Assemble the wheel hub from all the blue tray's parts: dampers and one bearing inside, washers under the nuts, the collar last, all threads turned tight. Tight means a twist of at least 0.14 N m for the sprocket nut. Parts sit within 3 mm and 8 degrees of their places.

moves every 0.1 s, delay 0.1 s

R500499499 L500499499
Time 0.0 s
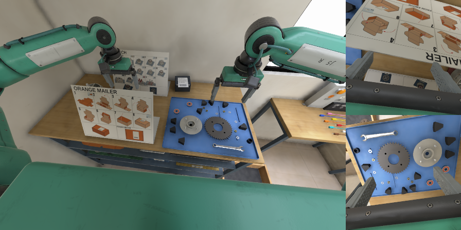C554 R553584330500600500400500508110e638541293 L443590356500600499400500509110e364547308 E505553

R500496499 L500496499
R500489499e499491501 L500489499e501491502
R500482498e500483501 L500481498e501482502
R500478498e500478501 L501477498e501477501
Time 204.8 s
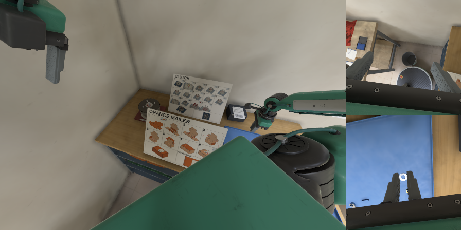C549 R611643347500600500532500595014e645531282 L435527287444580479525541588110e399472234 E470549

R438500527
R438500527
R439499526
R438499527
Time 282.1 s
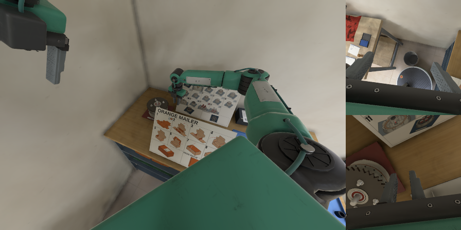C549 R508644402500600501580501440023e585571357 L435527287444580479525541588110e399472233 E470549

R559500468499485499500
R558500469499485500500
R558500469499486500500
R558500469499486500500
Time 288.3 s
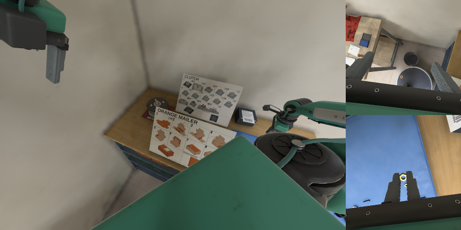C549 R628643342501600500548500588012e649539265 L435527288444580479525541588110e399473234 E470549

R440498529500475501500e500513543
R440499528500476500500e497516548
R441499528500476500500e494518550
R441499528500476501500
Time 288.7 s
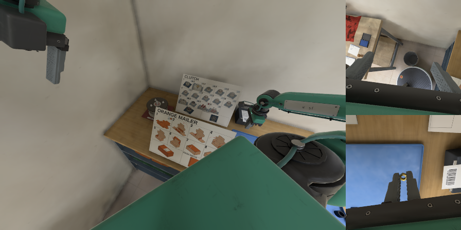C549 R602643355501600500513500599012e648546285 L435527287444580479525540588110e398473234 E470549

R442499528500476501500
R440499528501476500500
R440499528501476500500
R441499528500476500500
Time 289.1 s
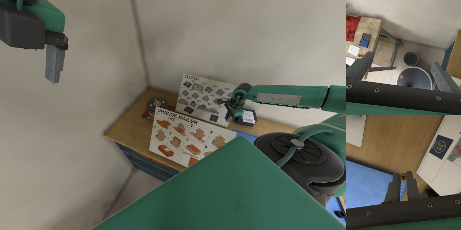C549 R577643367500600500477500597012e641554308 L435527287444580479525540588110e399473234 E470549

R442499528500476500500
R441499529501476500500
R441499529501476500500e460517551
R441499528500476500500
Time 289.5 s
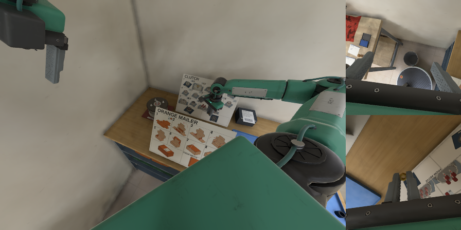C549 R555643378500600500448500586012e631561324 L435527287444580479525540588110e399473234 E470549

R440498529500476500500
R441499527500476500500
R441498528501476500500
R441498528501476501500
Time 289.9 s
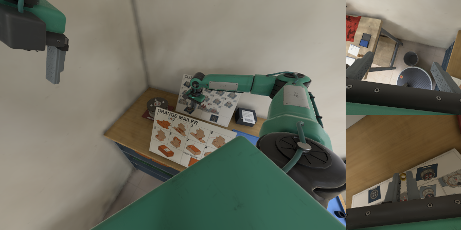C549 R527643392501600500419501558012e606569347 L435527287444580479525540588110e399473233 E470549

R441499528501476501500
R441499528501476500500
R441499528501476500500e437504524
R442498528501476500500
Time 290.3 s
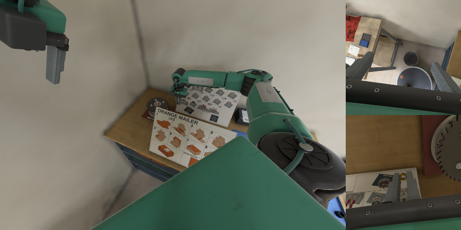C549 R501643404500600500403500526012e581572358 L435527287444580479525540588110e399472233 E470549

R442498529501477500500
R442498529501479500500
R443499528501483500500
R447503526501488500500
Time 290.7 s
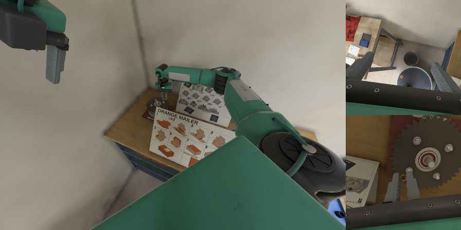C549 R480643416500600499400500497012e560573362 L435527287444580479525541588110e400472233 E470549

R455508522501493500500
R473513513
R491515504
R502510500
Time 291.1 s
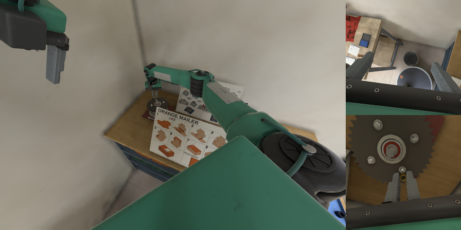C549 R464648423501600499401500488012e533575361 L436527287444580479525540588110e401472233 E470549

hold
hold
hold
hold
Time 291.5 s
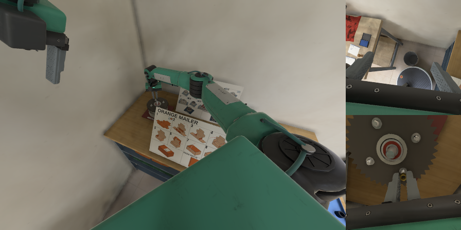C549 R464649423500600500401500489012e531577360 L436527287444580479525540588110e400472233 E470549

hold
hold
R501499497
hold
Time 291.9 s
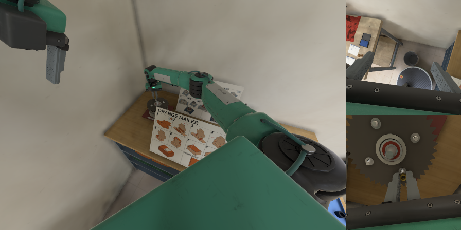C549 R464649423500600500401500489012e531577360 L436527287444580479525540588110e400472233 E470549

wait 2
R500498498
hold
R501499498
R501500498
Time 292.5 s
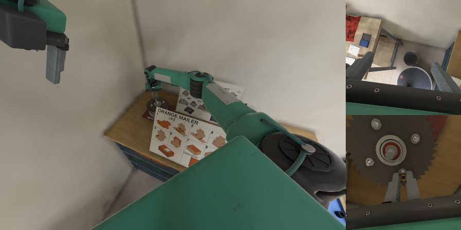C549 R464649423500600500401500489012e532577360 L436527287444580479525540588110e400472233 E470549

hold
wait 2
R500499498
R501500498
R501501498
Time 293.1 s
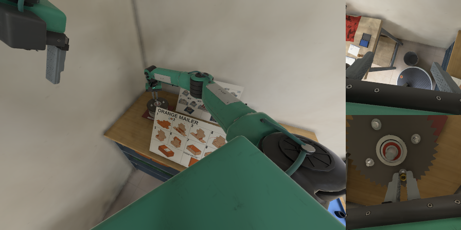C549 R464650423500600500401500489012e532577360 L436527287444580479525540588110e400472233 E470549

R501502498
R500503498
R500503499
R500502499
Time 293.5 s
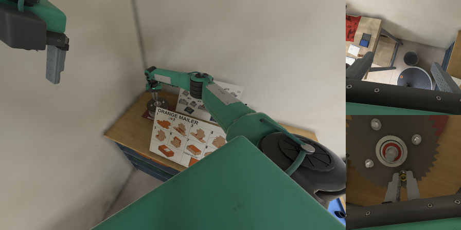C549 R464652423500600500401500489012e531578360 L436527287444580479525540588110e400472233 E470549

R500501498
hold
hold
R501499498500523500504
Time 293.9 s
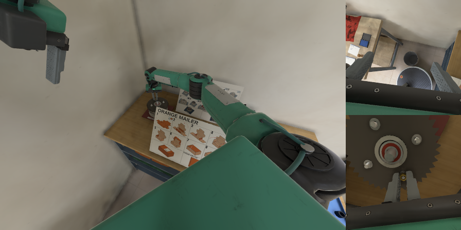C549 R464652423500600500401500489012e531578360 L436527287444580479525540588110e400472233 E470549

R501499498501546500500
R501499498501556500500
R501499498501556501500
R501499498501557501500
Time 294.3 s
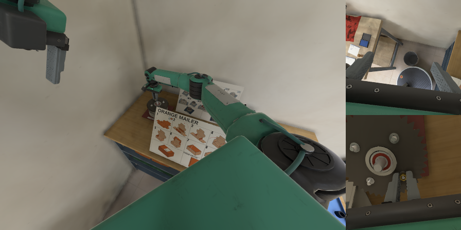C549 R464652423500600500420500560012e532578360 L436527287444580479525540588110e400472233 E470549

R501499498500557501500
R501499498500557500500
R501499498501557500500
R500499498501557500500
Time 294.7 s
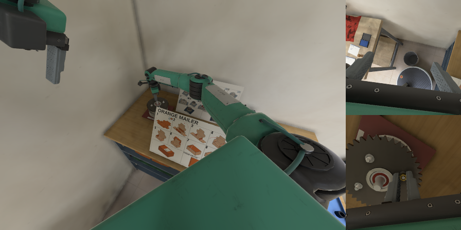C549 R464652423500600500481500598012e531579360 L436527287444580479525540588110e400472233 E470549

R501499498500556501500
R501499498501557501500
R501499498501556500500
R501499498500557500500
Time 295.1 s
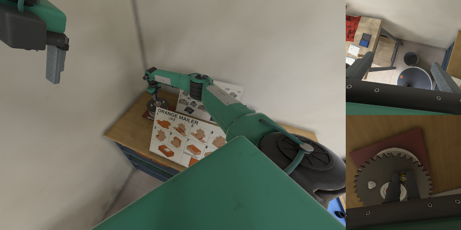C549 R464652423500600500560500580012e532579360 L436527287444580479525540588110e400472233 E470549

R500500498500557500500
R500500498501557500500
R500500498501557500500
R500500498500557501500
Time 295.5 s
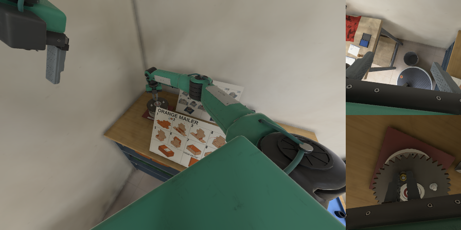C549 R464652423500600500600500509012e531580360 L436527287444580479525540588110e400472233 E470549

R500500498500557501500
R500500498501556500500
R500500498501557500500
R500500498501557501500
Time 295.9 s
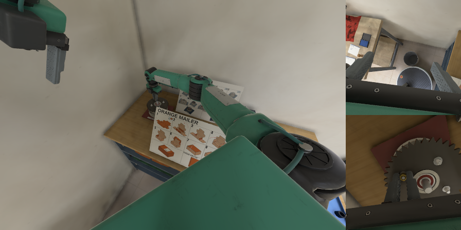C549 R464652423500600500573500432012e531580359 L436527287444580479525540588110e400472233 E470549

R500500498500557501500
R500500498500557501500
R500500498501553500500
R500499498500533500500
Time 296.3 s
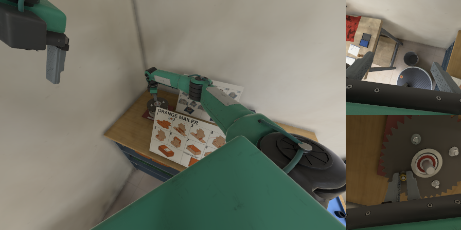C549 R464652423500600500489500401012e531581359 L436527287444580479525540588110e400472233 E470549

R500499498500512500500
hold
hold
R500499498500500500510
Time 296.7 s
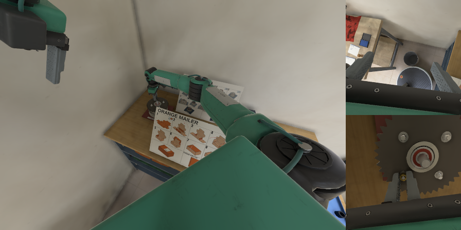C549 R464652423500600500478500402012e531581359 L436527287444580479525540588110e400472233 E470549

R500499498500500500509
hold
hold
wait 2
R501498498500496500500
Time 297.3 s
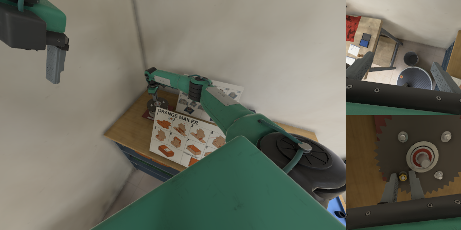C549 R464653423500600500478500402021e531581359 L436527287444580479525540588110e400472233 E470549

R501498498500475500500
R500498498500454500500
R500498498500444500500
R500498498500442500500
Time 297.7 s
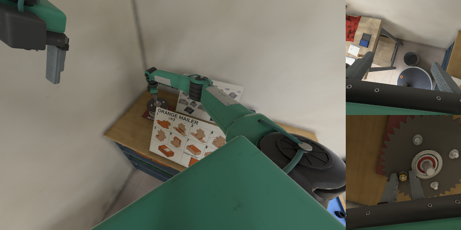C549 R464652423500600500523500403021e531581359 L436527287444580479525540588110e400472233 E470549

R501499498500441500500
R501499499500441499500
R501499499500441499500
R500498498500441500500
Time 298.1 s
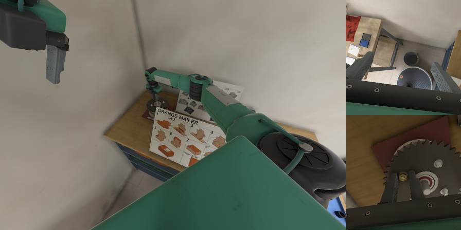C549 R464652423500600500589500455021e531580359 L436527287444580479525540588110e400472233 E470549

R500499498500441500500
R500499498500441499500
R500499498499440499500
R500498498499441500500
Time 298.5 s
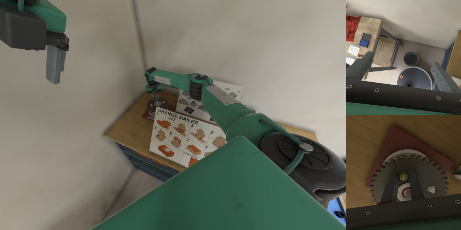C549 R464653423500600500592499540021e531580360 L436527287444580479525540588110e400472233 E470549

R500498499500442500500
R501498499500441500500
R501499498500441500500
R501499498500441499500
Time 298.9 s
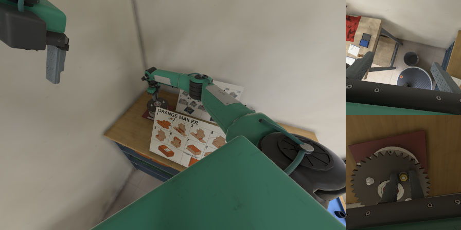C549 R464652423500600500518500598021e532579360 L436527287444580479525540588110e400472233 E470549

R500498498500441499500
R500498498499441500500
R500499498499441500500
R501499499500441499500
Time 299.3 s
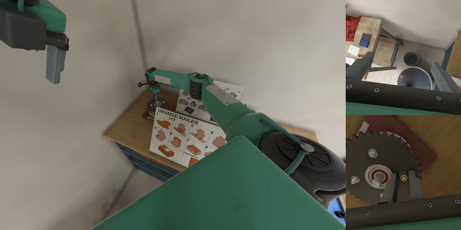C549 R464653423500600500436500577021e531579360 L436527287444580479525540588110e400472233 E470549

R500498499500441499500
R500498498500441500500
R500499498499440500500
R501499498500445499500
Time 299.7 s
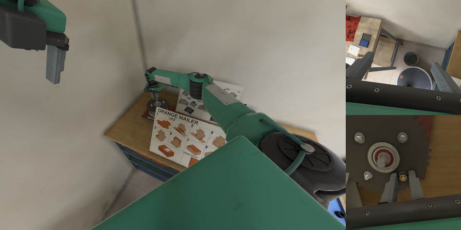C549 R464652423500600500400500500021e531578360 L436527287444580479525540588110e400472233 E470549

R500498498500465499500
R500498498500487500500
hold
hold
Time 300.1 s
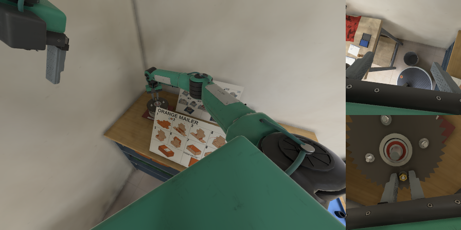C549 R464652423500600500405500469021e531578360 L436527287444580479525540588110e400472233 E470549

R501499498500500500488
hold
hold
hold
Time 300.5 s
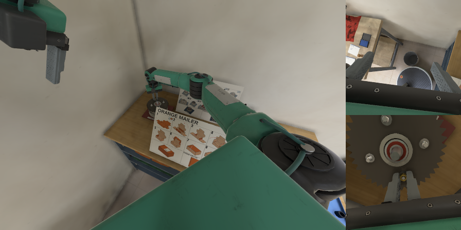C549 R464652423500600500405500469012e531578360 L436527287444580479525540588110e400472233 E470549

R500499498500514500500
R500499498500537500496
R500499498501553500500
R500499498501558500500
